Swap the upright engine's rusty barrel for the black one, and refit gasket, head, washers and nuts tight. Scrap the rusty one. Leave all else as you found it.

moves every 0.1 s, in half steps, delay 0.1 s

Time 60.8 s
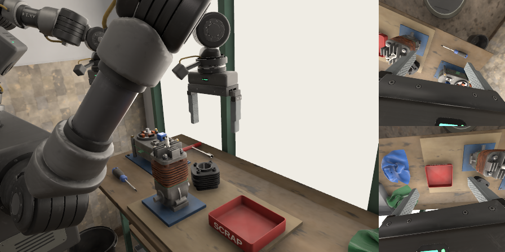C518 R510554408500600500426500568110e492489348 L430555465500600500426500568110e360474467

hold
R500496500 L500496500
R500486500e500486500 L500486500e500486500
R498472499e500472500 L500474500e500472500
R498460499e500460500 L498460499e500460500
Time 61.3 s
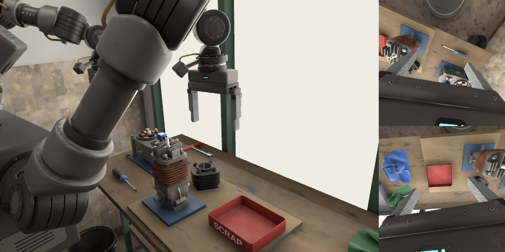C518 R510551408500600500426500568110e492486348 L431552465500600500426500568110e360472466

R498450499e496454501 L498450499e499456498
R500446500e495450503 L500446500e497454497
R500448500e495452503 L500448500e499454498
R500454500e499456502 L500454500e501456498
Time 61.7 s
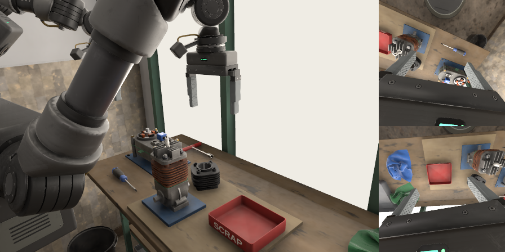C518 R510540408500600500426500568110e491476348 L430542465500600500426500568110e359463466

R500456500e500456500 L500456500e500456500
R500458500e500456500 L500458500e500456500
R500456500e500456500 L500456500e500456500
R500458500e502458501 L498458499e500456500
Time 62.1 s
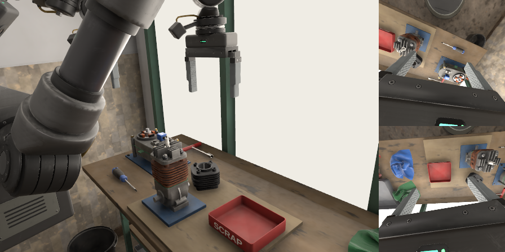C518 R510531408500600500426500568110e491467348 L431533465500600500426500568110e359454466

R500458500e502458501 L498458499e499456502
R500458500e500458500 L500458500e499456502
R500458500e500458500 L500458500e502458501
R500458500e500458500 L500458500e500456500
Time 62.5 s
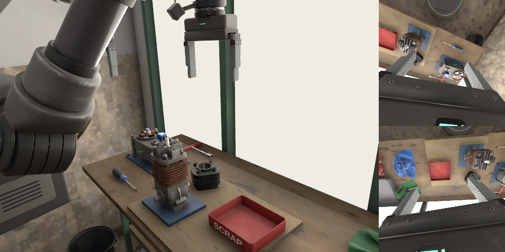C518 R510523408500600500426500568110e491459348 L430524465500600500426500568110e359445466

R500458500e502458499 L500460500e502456501
R500464500e507460498 L499466502e503458505
R500476500e507470498 L500476500e502466507
hold
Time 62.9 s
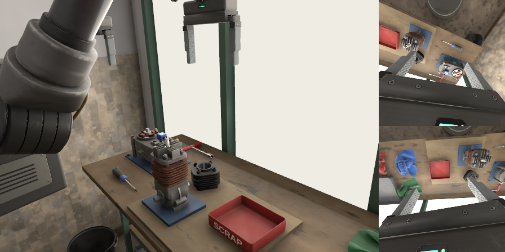C518 R510515408500600500426500568110e492451348 L430517465500600500426500568110e360436467

L500498500
hold
hold
hold
hold
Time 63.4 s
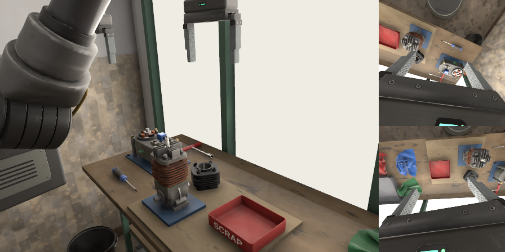C518 R510515408500600500426500568110e492451348 L430517465500600500426500568110e360436467

B502500495
B509500482
B518499464
R506502500 L508500502 B525499448
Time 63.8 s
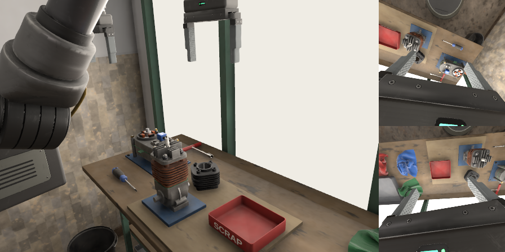C518 R510515406500600500428500569110e492451347 L432517464500600500428500569110e362436468

B530498439
B533498435
L503500496 B533498435
R496498498 B530498441
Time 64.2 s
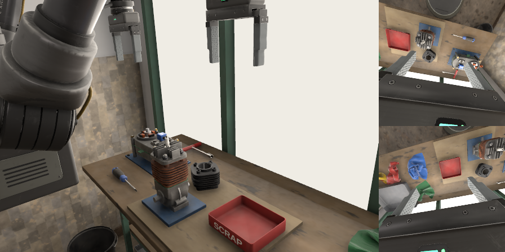C518 R524516389500600500443500582110e492451332 L458517461500600500443500582110e393436479

B524499451
L494498500 B516499468
B508500484
R492496504 L490498503
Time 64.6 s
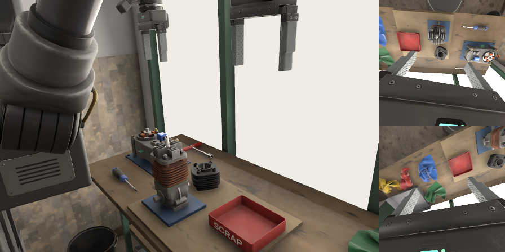C518 R529516375500600500454500589110e491451325 L474517456500600500454500589110e408436482

hold
hold
hold
hold
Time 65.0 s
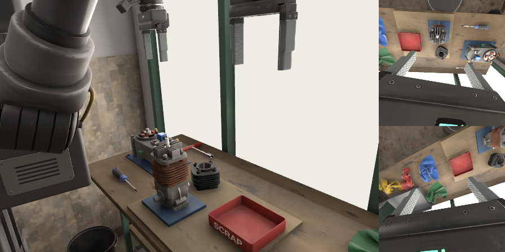C518 R528515376500600500454500589110e491450325 L473517456500600500454500589110e407436482

L507504510500486500460e509506515
L506510526500466500460e518514535
L509518550500438500460e530524558
L514524571500414500460e537532572
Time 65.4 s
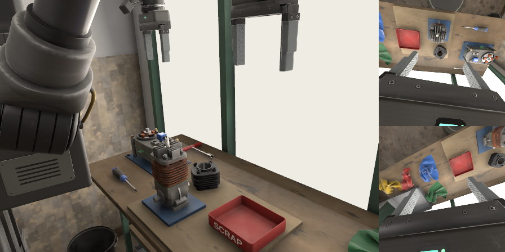C518 R529515375500600500454500589110e491451325 L474518459500600500441500581087e411439488

L519528581500400500465e535536574
L521530583500396500500
L521530581500394500500
L519528579502392500500
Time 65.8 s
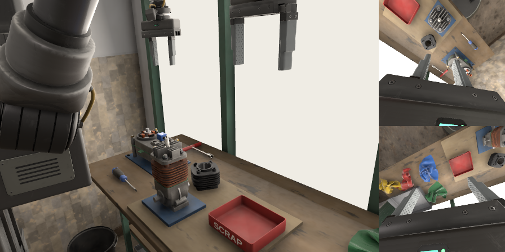C518 R529515376500600500454500589110e491451325 L478523473500600499405500532045e416444499

L519528581502392500500
L519530583500392500500
L519530585500394500500
L521530583500394500500
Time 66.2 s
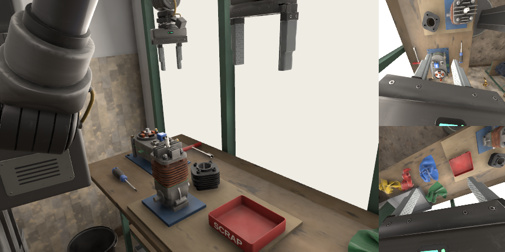C518 R528515376500600500454500589110e491451325 L482529489500600500409500458045e420451509

L521530581502394500500
L519530581502394500500e514528527
L519528581502394500500e513526523
L519528581502394500500e516532527
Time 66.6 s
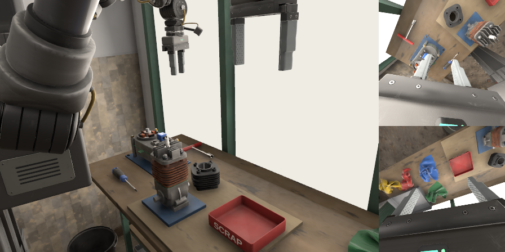C518 R529515376500600500454500589110e491451325 L486536509500600500471499404045e424459518

L519528581500394500500e520538529
L521530583500394500500
L521530583502392500500
L519530581502394500500e525532512
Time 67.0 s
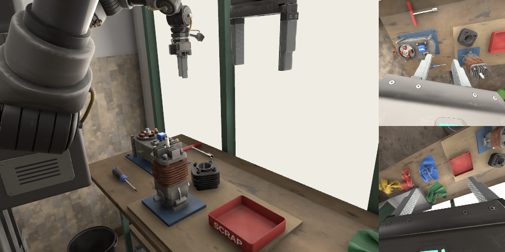C518 R529515376500600500454500589110e491451325 L491542525500600499545499411045e428468524

L519528581502394500500e527532508
L519528581502394500500e533540508
L521530579502394500500e538542502
L521532581500394500500e544548497
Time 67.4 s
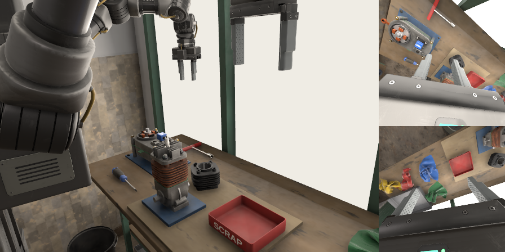C518 R529515376500600500454500589110e491451325 L495548542500600500594500466045e435475525

L521534577500400500500e546554495
L519544573502406500500e548560495
L516556561502422500500e538560500
L511570547502436500500
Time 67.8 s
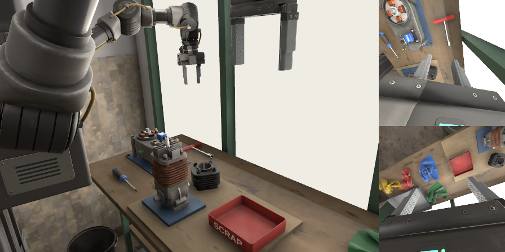C518 R529515376500600500454500589110e491450325 L499556557500600500594500534045e445487524

L508588536502454500500
L506604526500468500500
L503618516500482500500
L502626506
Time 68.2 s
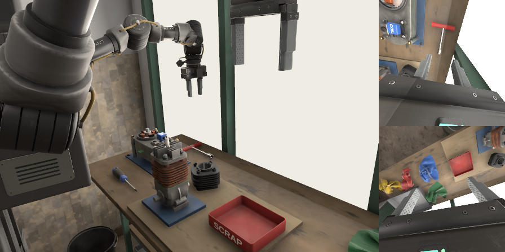C518 R529515376500600500454500589110e491450325 L500575564499600499580501561045e448502528

L502632500
L500632500
L500628500
L500618500
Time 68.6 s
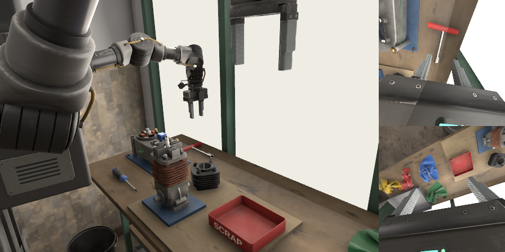C518 R529515376500600500454500589110e491450325 L500598564499600500579501562045e448515531

L500590500
L502556500
L502524500
L500508498
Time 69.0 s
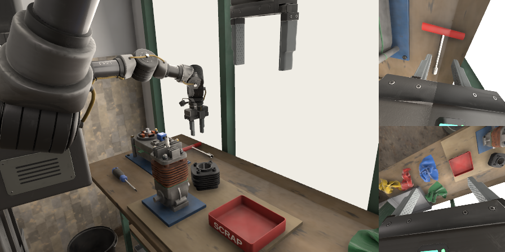C518 R529515376500600500454500589110e491450325 L500617564499600500579501562045e450528530

hold
hold
hold
R494514498500488500500e496500492
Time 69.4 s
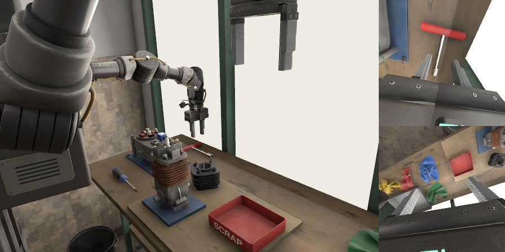C518 R529515376500600500454500589110e491450325 L500619564500600500579500561045e450529530

R486530497500470500500
R473554492500446500500
R465574488500428500500
R461586486500420500500
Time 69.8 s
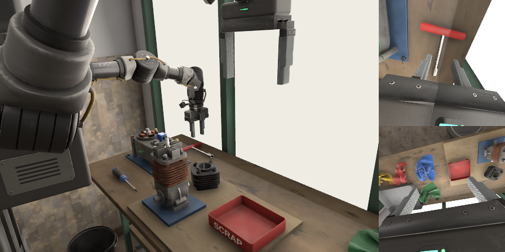C518 R524525375500600500427500568110e492454319 L500619564500600500579500561045e450529530

R461584488500420500500
R470566494500436500500
R480544497502456500500
R488522499502478502500
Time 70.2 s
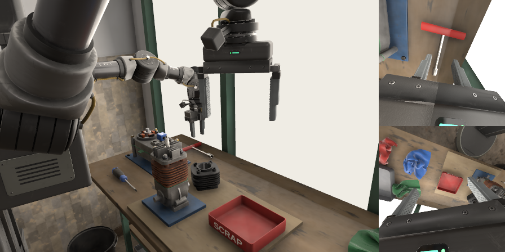C518 R518538373501600500405501532110e495458315 L500618564500600500579500561045e450529530

hold
R500500500500500500500
hold
hold
hold
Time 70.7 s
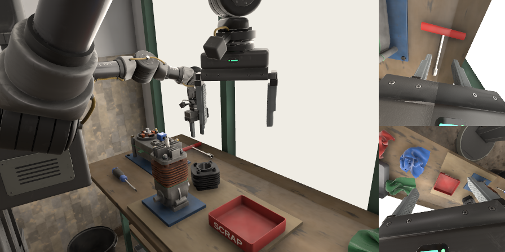C518 R517540373500600500403500526110e496459313 L500619564500600500579500561045e450529530

hold
R500498496
R502496494502502500500
R505494488504502500500
R507494482506504500500
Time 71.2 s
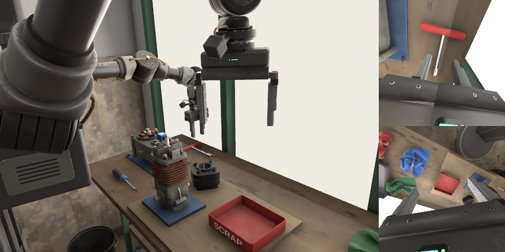C518 R518540372500600502404500527110e495460311 L500619564500600500579500561045e450529530

R508492473510504499500
R510490469512504499500e477514449
R512490465514506499500e471516446
R512490461518506499500e466524438
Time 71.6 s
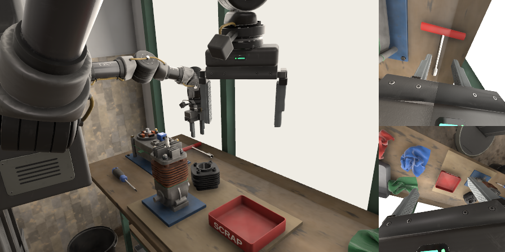C518 R520538366501600510405498530110e491463302 L500618564500600500579500561045e450529530

R511492459520504499500e468536430
R511494459524504498500e465544426
R510500461526502500500e469556426
R508506465530500500500e471568426
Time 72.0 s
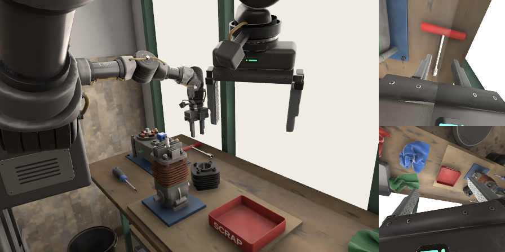C518 R522537359502597524405494532110e486469291 L500619564500600500579500561045e450529530

R506510472530498500500e476576431
R505514482534494500500e480586437
R503518492536490500500e489598445
R504522506538486498500e497604454
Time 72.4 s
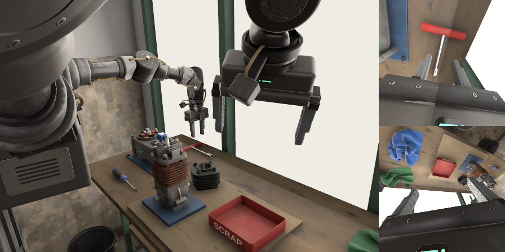C518 R523539354500587549404486525110e480490273 L500618564500600500579500561045e450529530

R503524520536482498500e510606467
R502524534538478498500e521610481
R501520550538474496500e534612494
R500516564536470494500e547604509
